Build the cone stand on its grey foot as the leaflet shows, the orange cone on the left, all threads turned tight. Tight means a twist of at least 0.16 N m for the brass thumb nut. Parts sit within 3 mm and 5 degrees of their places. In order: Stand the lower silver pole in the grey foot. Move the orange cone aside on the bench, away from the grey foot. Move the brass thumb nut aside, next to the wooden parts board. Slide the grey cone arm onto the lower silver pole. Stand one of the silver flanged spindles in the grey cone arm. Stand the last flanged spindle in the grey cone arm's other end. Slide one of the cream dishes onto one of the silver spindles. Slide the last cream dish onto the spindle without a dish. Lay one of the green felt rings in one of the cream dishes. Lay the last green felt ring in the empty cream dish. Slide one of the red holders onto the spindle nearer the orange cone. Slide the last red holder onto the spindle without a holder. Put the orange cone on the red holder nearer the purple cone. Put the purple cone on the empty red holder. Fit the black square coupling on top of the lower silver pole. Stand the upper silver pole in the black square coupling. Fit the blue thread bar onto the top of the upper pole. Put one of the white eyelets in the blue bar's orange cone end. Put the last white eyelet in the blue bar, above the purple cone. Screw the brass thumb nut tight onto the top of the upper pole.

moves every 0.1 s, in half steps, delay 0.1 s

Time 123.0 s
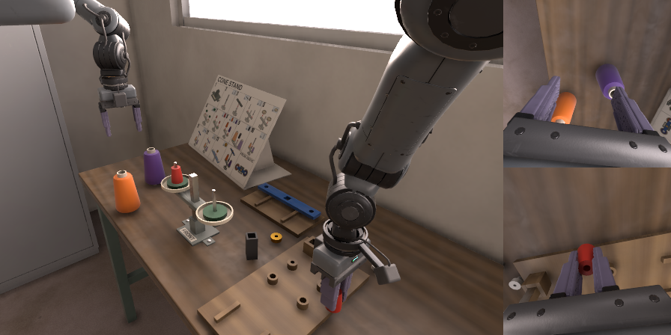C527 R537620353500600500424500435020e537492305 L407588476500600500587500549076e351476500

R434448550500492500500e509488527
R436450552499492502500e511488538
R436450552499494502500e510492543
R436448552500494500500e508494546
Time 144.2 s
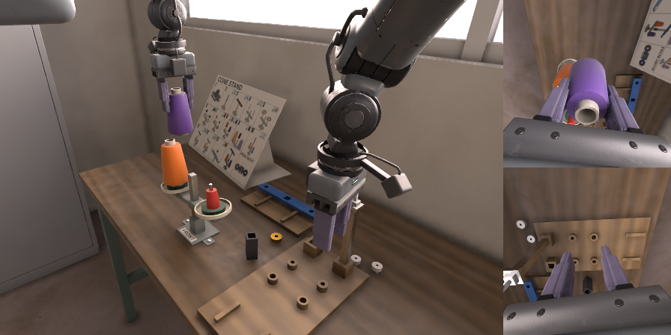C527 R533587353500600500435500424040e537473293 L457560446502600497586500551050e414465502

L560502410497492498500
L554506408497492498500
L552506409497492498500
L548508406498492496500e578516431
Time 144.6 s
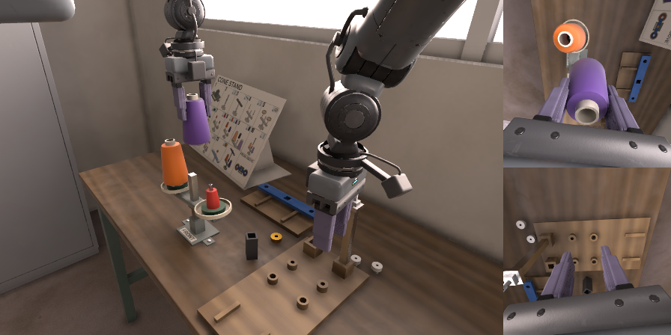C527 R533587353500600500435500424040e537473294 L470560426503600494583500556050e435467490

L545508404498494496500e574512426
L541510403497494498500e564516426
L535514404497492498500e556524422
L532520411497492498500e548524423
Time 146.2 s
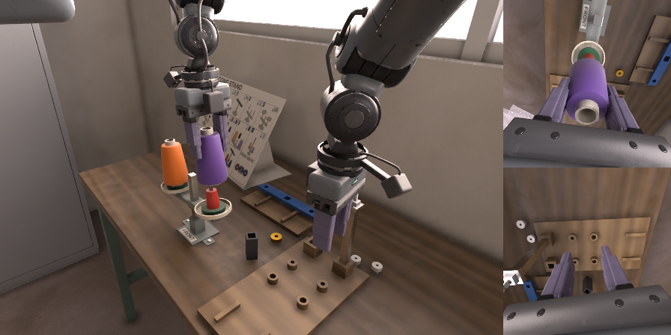C527 R533587353500600500435500424040e537473293 L480568399507599492577500564050e454476470

L498512503
L500514500
L501514498
L501520498
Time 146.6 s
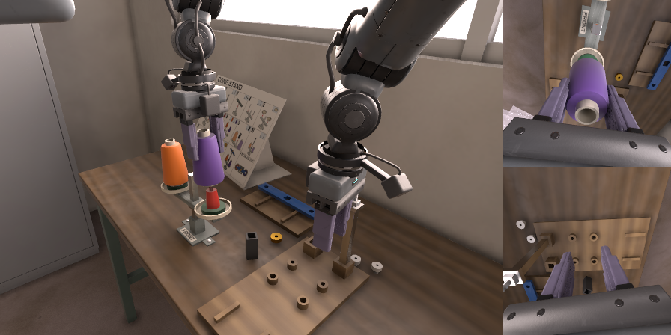C527 R533587353500600500435500424040e537473293 L479571400506599492577500564050e453477471

L502530497
L502534497
L502534497e503516492
L504534498
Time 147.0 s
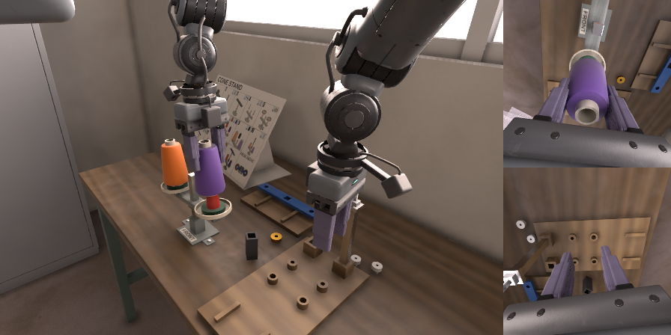C527 R533587353500600500435500424040e537473294 L479577400506599492577500564050e453481470

L502532497
L501522498
L501512498
L502508497503500502500
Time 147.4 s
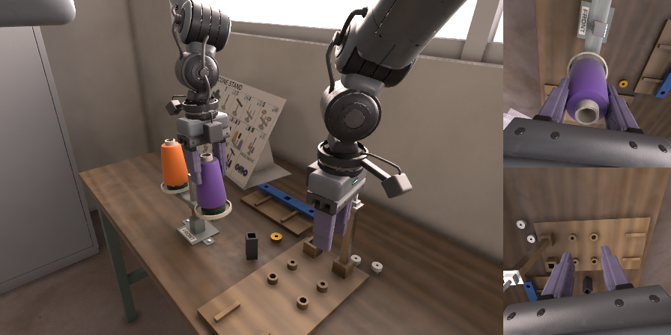C527 R533586353500600500435500424040e537473293 L480584399506599492577500564050e453485468

L504506495506500505500
L506506492506500505500
L506508492508500506500
L505506494508500506500
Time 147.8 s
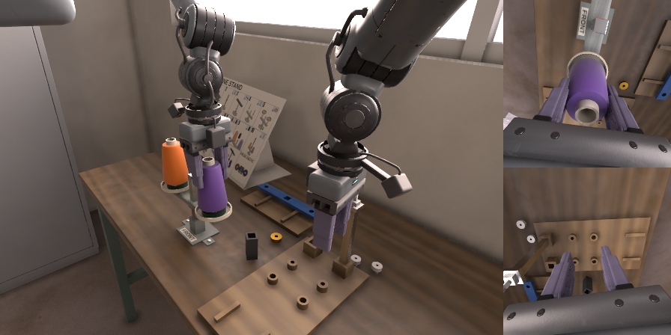C527 R533587353500600500435500424040e537473293 L480585398504600495577500564050e456486464

L505504494506500505500
L502504497
hold
hold
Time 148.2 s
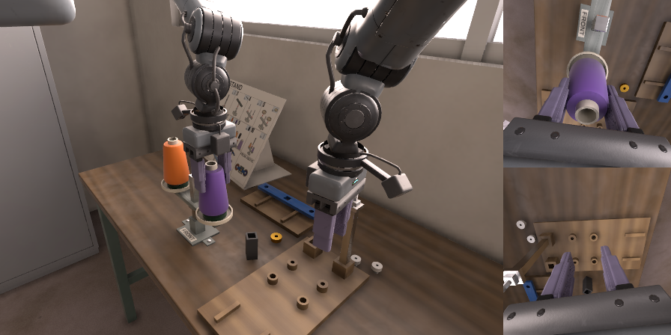C527 R533587353500600500435500424040e537473293 L481587397500600500577500564050e458486459

L500500500500500500522
hold
hold
hold
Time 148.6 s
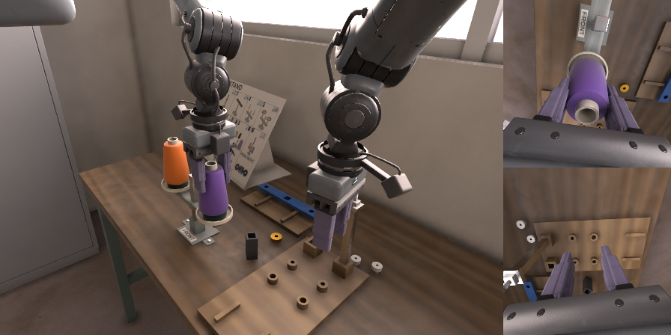C527 R533587353500600500435500424040e537473293 L481587397500600500577500564051e458486459

hold
hold
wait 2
L502472501
R496502505500496500500 L502442501e505460506
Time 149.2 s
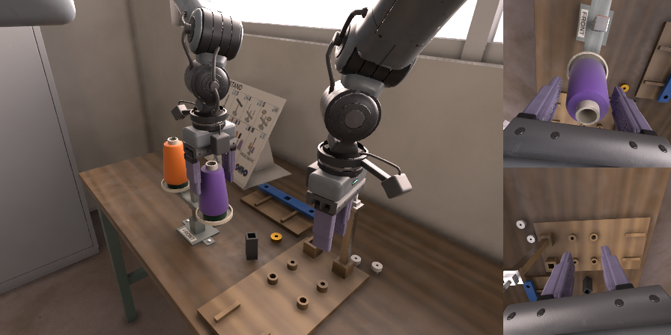C527 R533587353500600500435500424040e537473293 L481587397500600500577500564072e458486459

R476510532502482504500 L502430501e510432503
R453518559505464506500 L495434506500500500470e506430509
R442520574506456509500 L471452535500502500500e486452535
R437520573504456511500 L449472564499504502500
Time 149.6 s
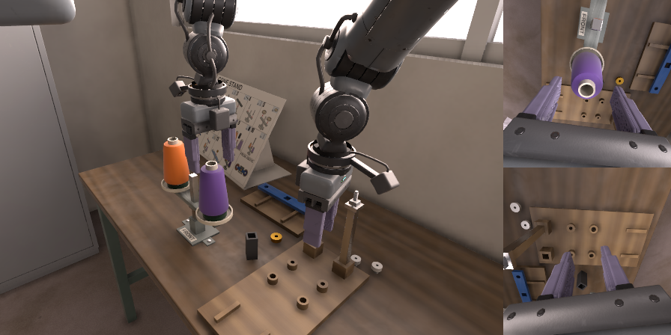C527 R528589360497600502447500415040e539475300 L481573397501600500577500564072e460474461

R439520574504456511500 L440488580499504502500
R441522571504456511500 L434502583502504501500
R441520568503456510500e504518588 L436506582502504501500
R442522567502456511500e498518596 L436506582500506500500
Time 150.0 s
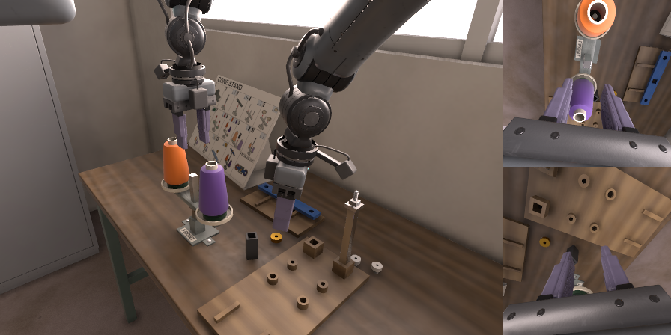C527 R515593376488599502478500402040e542480318 L469569413500600500579500561042e449470477

R444526568502458511500e490522596 L434504583
R447532560500462510500 L434506583500504500500
R467542533498478506500e489516547 L437514580499506502500e406494562
R492550511e487532528 L437522580e399498554
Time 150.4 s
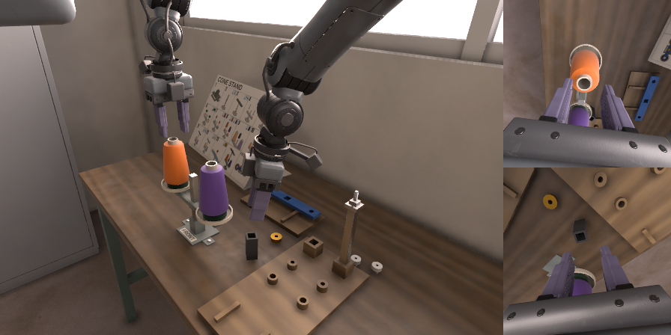C527 R502599390480598498511500401040e540485339 L454570432501600500581500558042e431469493

R504554498500498500500e488536513 L439528577500504500500e395504546
R501552498 L439532577500504500500e383522539
R500532500 L440532580500504500500e370528532
L438532579500504500500e364530520
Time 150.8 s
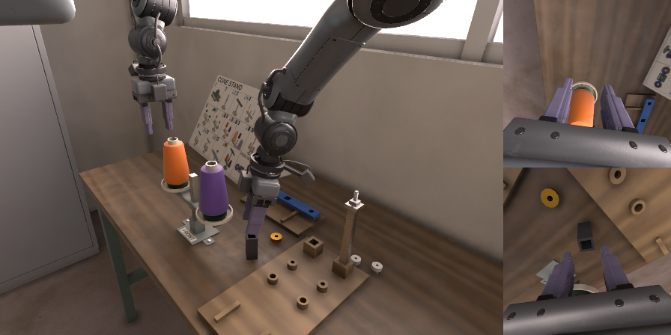C527 R501611392479598497514500401040e537492344 L441576450500600499583500555042e407470504

L438532578500506500500e367526507
R501498498 L440532580
L440532580501504498500e388506488
L438530578503506500500e395506483
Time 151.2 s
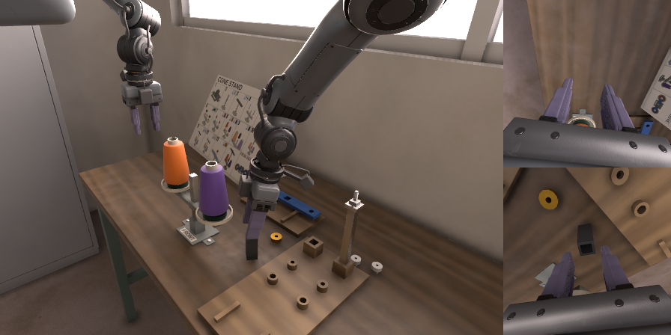C527 R501612392479598497514500401040e537493344 L427584467500600499585501553042e377475507

L438532578502506501500e407504480
L444530573500504500500
L466518545
L489504514
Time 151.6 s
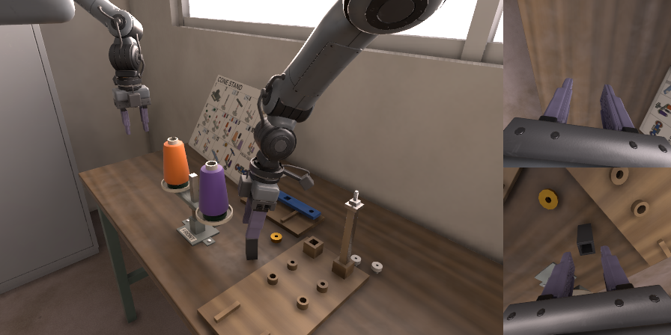C527 R501612392479598497514500401040e537492344 L413590485500600500587500550042e357476503

hold
hold
R500508500500502500500
R501518498
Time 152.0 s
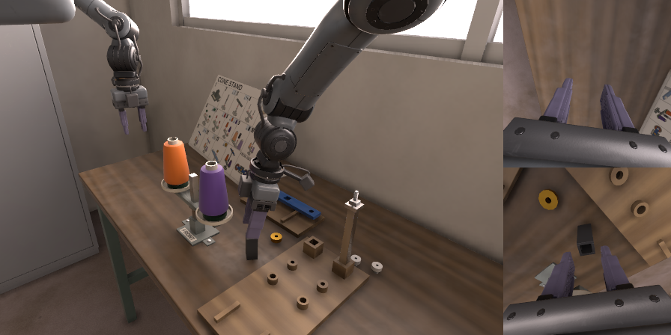C527 R501612392479598497514500401040e537493344 L412591486500600500587500550042e355476502

R501528498
R500534500e490530500
R499534502e489534494
R500528500e490528497
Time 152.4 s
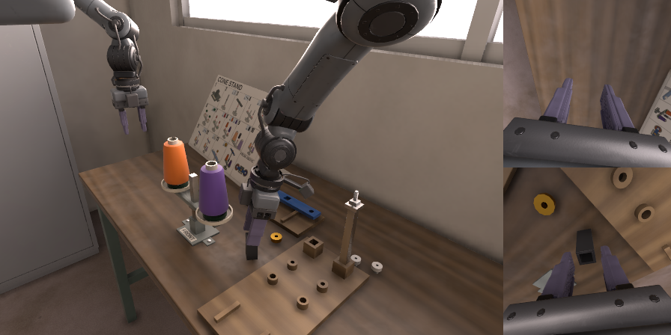C527 R501618392479598497513500401040e535497344 L412591486500600500587500549042e355476502

R500514500e494514498
R500504500
hold
R500500500500500500460
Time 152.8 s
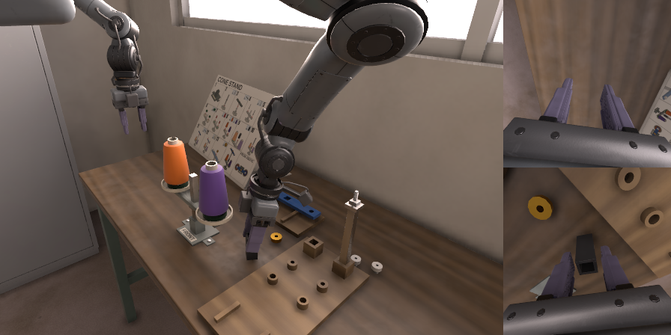C527 R501622391479598497513500401040e534501344 L412591486500600500587500550042e355476502

hold
hold
hold
hold
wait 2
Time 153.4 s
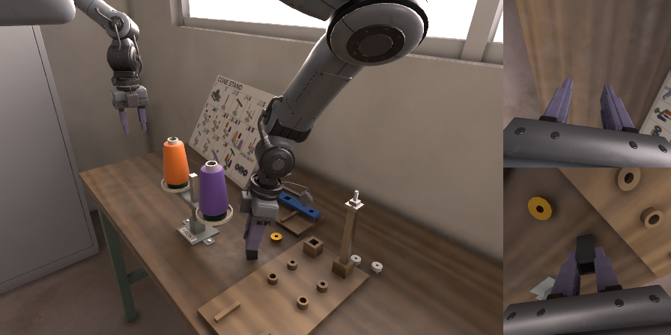C527 R501622391479598497513500401024e534501344 L412591486500600500587500550042e355476502

hold
R500488500
R499474504
R498452529500492500500
R493436552500484500500
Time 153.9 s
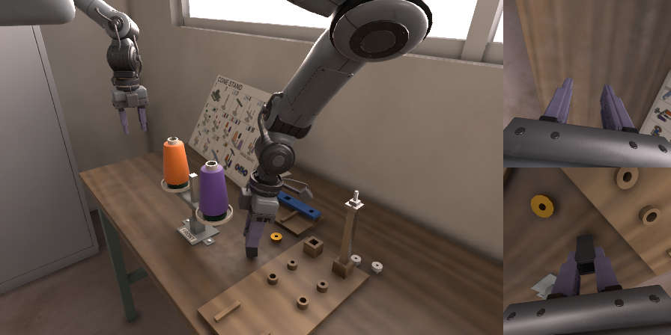C527 R501619392479598497513500401024e535499343 L412591486500600500587500550042e355476502

R487430570500482500500
R481432568498480499500
R473432565498480499500
R464434561500480500500
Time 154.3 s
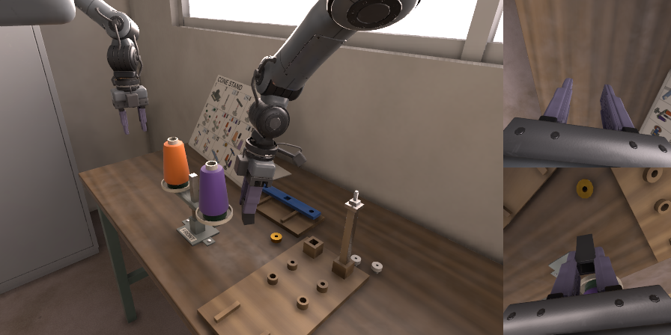C527 R498604405480598494527500404024e534492354 L412591486500600500587500550042e355476502

R451434551500480500500e482462557
R441434538500480500500e483462550
R434434520499478502500e484464541
R432434501499478502500e487464533
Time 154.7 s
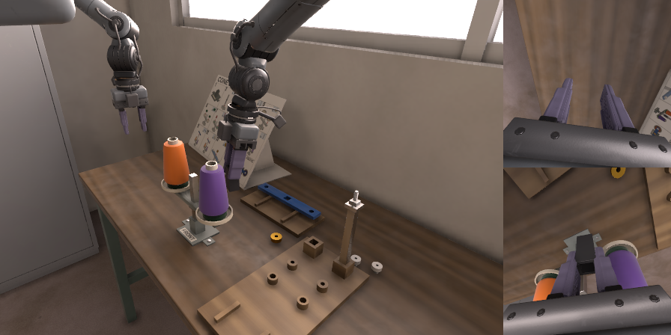C527 R488589417482598492541500409024e530483366 L412591486500600500587500550042e355476502

R430428487500480500500
R430430477500480500500
R430462470499478502500
R434500465499480502500
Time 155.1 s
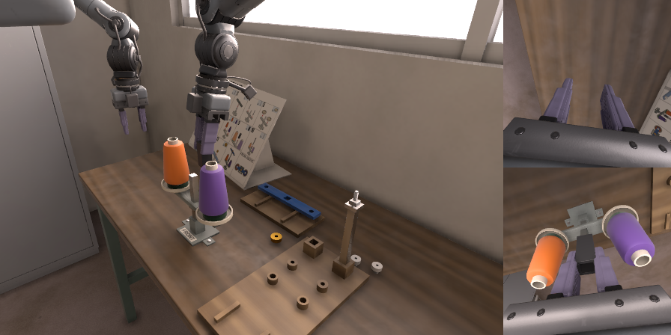C527 R473573415483598489556500417024e528475372 L412591486500600500587500549042e355476502

R458524476500488500500
R488528493500496500500
R500518500
hold
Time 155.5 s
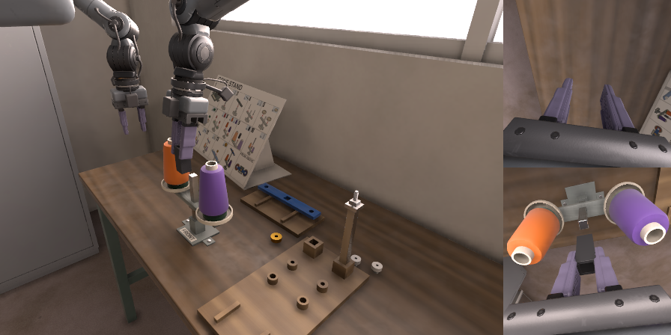C527 R463576410484598487564500423024e525479375 L412591486500600500587500550042e355476502

hold
hold
R518500513
R530502523
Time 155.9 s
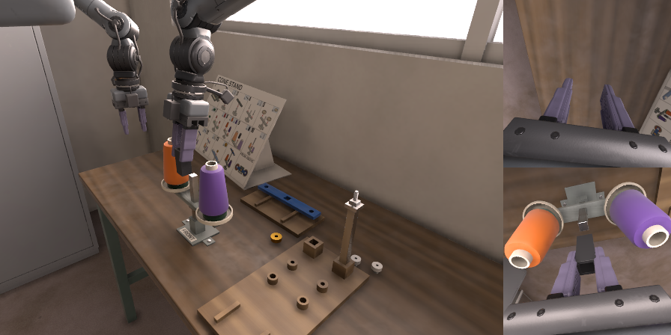C527 R463577410484598487564500423024e525479375 L412591486500600500587500550042e355476502

R521508516
R506516505
R499516502
R500512500
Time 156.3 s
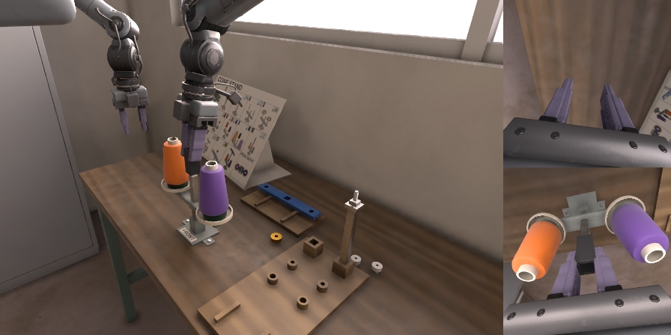C527 R468579413484598487564500423024e525479375 L412591486500600500587500550042e355476502

R500514500
R500516500
hold
R500508497
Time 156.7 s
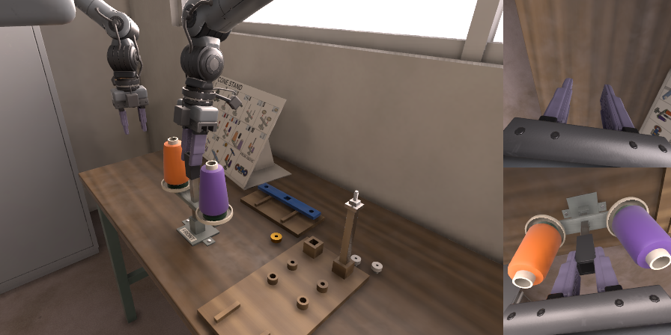C527 R468581413484598487564500423024e525481375 L412591486500600500587500550042e355476502

hold
hold
R498514499
R498522499
R500524497
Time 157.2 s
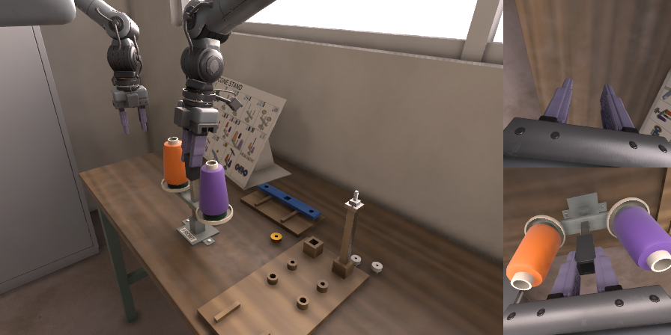C527 R467582413484598487564500423024e525481375 L412591486500600500587500550042e355476502

R500526497
R500528497
R500526497
R500522497
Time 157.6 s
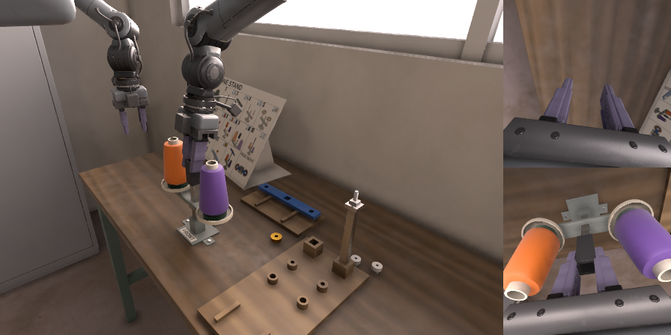C527 R468586413484598487564500423024e524484376 L412591486500600500587500550042e355476502

R500518497
hold
hold
R500508497
R500502497501500498512
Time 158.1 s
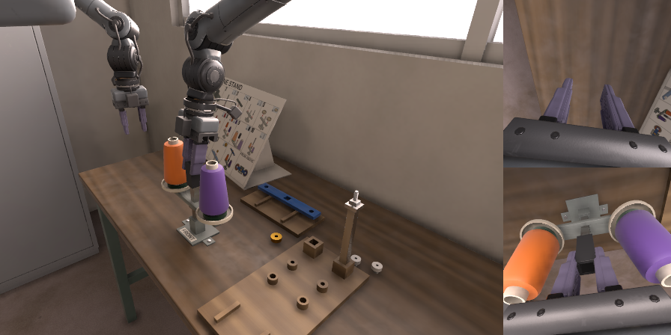C527 R468587413484598487564500423024e524485376 L412591486500600500587500550042e355476502

hold
hold
hold
hold
hold
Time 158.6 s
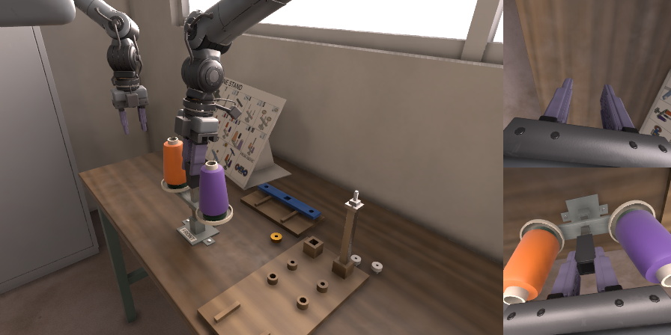C527 R467587413484598487564500423024e524485375 L412591486500600500587500550042e355476502

hold
hold
R500498500
hold
hold
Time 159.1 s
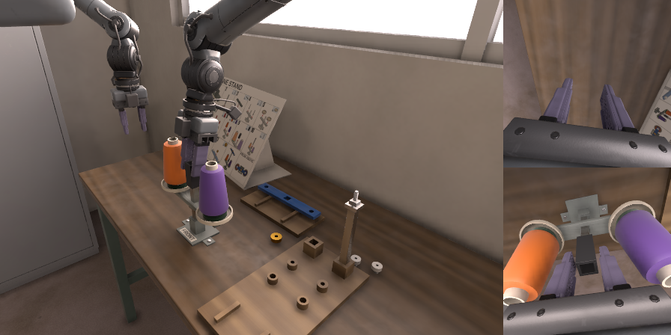C527 R467587413484598487564500423036e524485376 L412591486500600500587500550042e355476502

hold
R500466500
R504430498500502500506e515452494
R531424489501516498500
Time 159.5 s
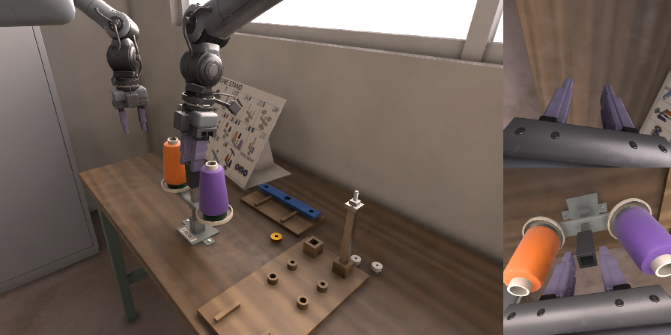C527 R467582413484598487563500423036e524483375 L412591486500600500587500550042e355476502

R559436475502532497500
R581460463501544496500
R590484460501548496500
R593500460502550494500
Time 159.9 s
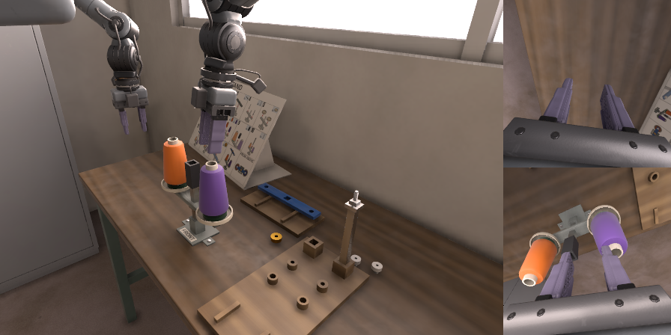C527 R482570407484599493541500409042e534473362 L412591486500600500587500550042e355476502

R596504460502552494500
R596506460500552493500e524494408
R596506460500550493500e516492419
R596506460499550492500e511494423
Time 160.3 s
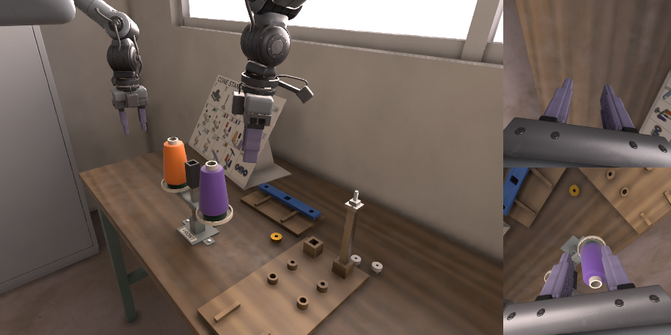C527 R503571398488599500503500400042e541472341 L412591486500600500587500550042e355476502

R597508458499550492500e507496425
R595508457498550493500e503496430
R594506456498550493500e500498437
R595506457498552493500e498496446
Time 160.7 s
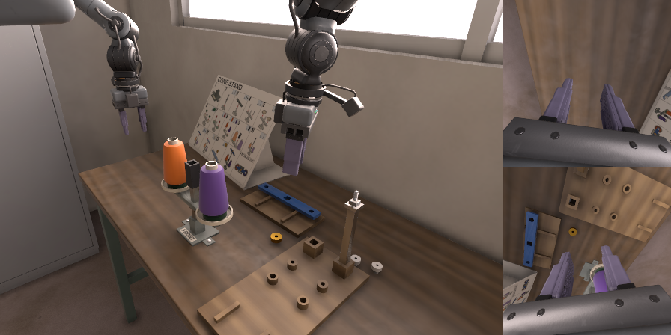C527 R524572388494600502464500407042e543471324 L412591486500600500587500550042e355476502

R597508458496552495500 Le502498501
R597506458495550494500
R589506459495546494500
R552504474498528496500
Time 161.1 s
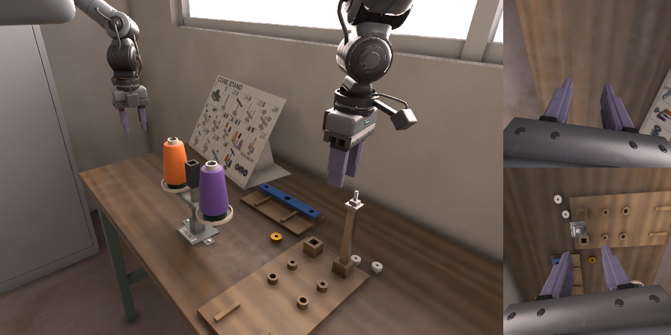C527 R546574379499600501431500428042e542470314 L412591486500600500587500550042e355475502

R516500492
hold
hold
hold
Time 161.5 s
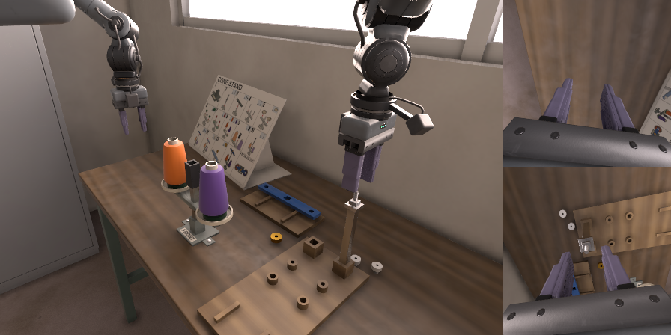C527 R550574377500600500425500434042e542471312 L412591486500600500587500550042e355475502

hold
R502508501
R502520501500502500500
R500534500
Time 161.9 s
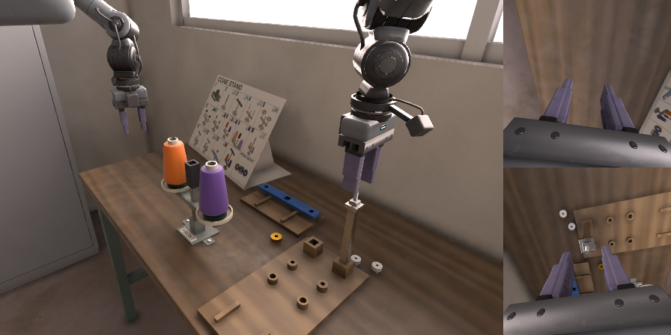C527 R550575377500600500425500433042e542471312 L412591486500600500587500550042e355475502

R498544499
R500548500
R500546500
R500538500
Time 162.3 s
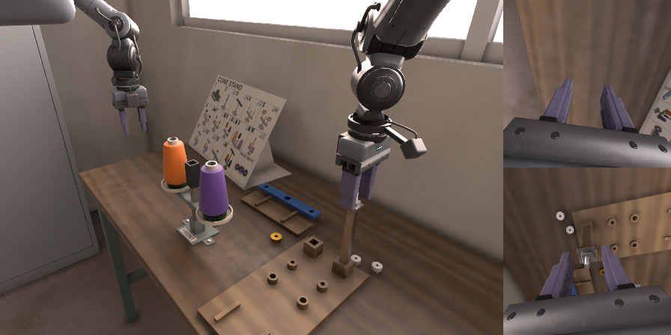C527 R550585377500600500425500434042e542476314 L412591486500600500587500550042e355475502

R500528500
R500516500
hold
hold
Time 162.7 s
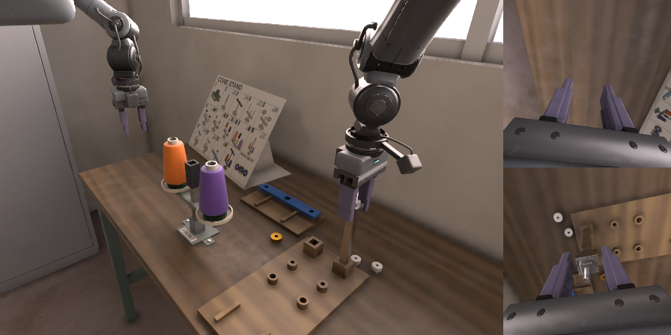C527 R550590377500600500425500434042e542479316 L412591486500600500587500550042e355475502

R500500500500500500460
R500500500500500500460
R500500500500500500460
hold
R500500500500500500466
hold
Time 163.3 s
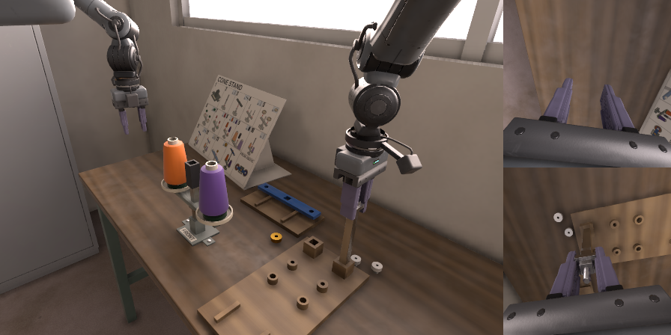C527 R550590377500600500425500434025e542479316 L412591486500600500587500550042e355475502

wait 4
R500478500
R500454500
R501446498
R494446501
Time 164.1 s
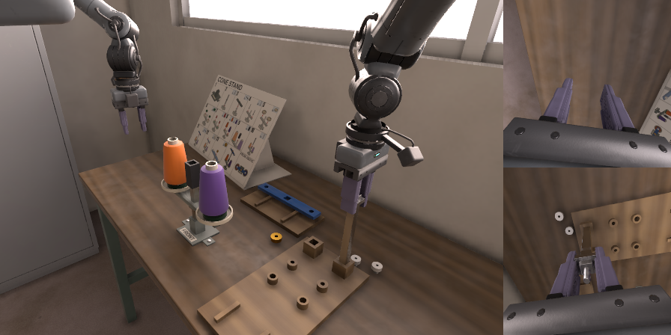C527 R550585377500600500425500434025e542477314 L412591486500600500587500550042e355475502

R468442516e503468502
R438440528
R423442535
R421442535
